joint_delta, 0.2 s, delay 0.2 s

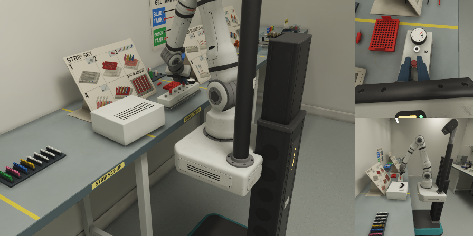R joints 17 13 140 -89 35 -41, 414 -240 932, 17 -66 -73, -97 -25 0, 11. Torso joints 458. Base. Camera -444 1002 1463, 53 -73 -43, -82 -58 -2

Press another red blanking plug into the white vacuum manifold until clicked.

R500500500501500499515 B500500500
